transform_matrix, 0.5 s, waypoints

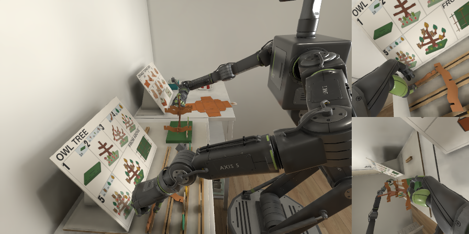R 542 -190 122, -43 87 26, 59 48 -65, 0, tips 33 78 95, 29 110 121, 5 40 64, -10 38 59, -22 38 55. L 526 493 53, 6 -7 -100, -100 -6 -6, 16, tips 15 -31 124, 24 -62 125, 6 -62 126, -10 -40 66, -21 -39 59. Base. Camera 339 877 554, 20 -87 -44, -98 -19 -7
right matrix: 0.684 0.592 -0.427 0.542 0.123 0.483 0.867 -0.190 0.719 -0.645 0.258 0.122; gripper: 0.000; thumb: 0.033 0.078 0.095; index: 0.029 0.110 0.121; middle: 0.005 0.040 0.064; ring: -0.010 0.038 0.059; little: -0.022 0.038 0.055
left matrix: 0.055 -0.996 0.065 0.526 -0.996 -0.060 -0.073 0.493 0.076 -0.060 -0.995 0.053; gripper: 0.016; thumb: 0.015 -0.031 0.124; index: 0.024 -0.062 0.125; middle: 0.006 -0.062 0.126; ring: -0.010 -0.040 0.066; little: -0.021 -0.039 0.059
base: 0.000 0.000 0.000

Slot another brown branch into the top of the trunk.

right matrix: 0.684 0.591 -0.427 0.542 0.122 0.484 0.866 -0.191 0.719 -0.645 0.259 0.122; middle: 0.005 0.039 0.064; little: -0.022 0.038 0.054
left matrix: 0.056 -0.996 0.066 0.526 -0.996 -0.060 -0.073 0.492 0.077 -0.061 -0.995 0.033; thumb: 0.015 -0.031 0.125; ring: -0.010 -0.041 0.066
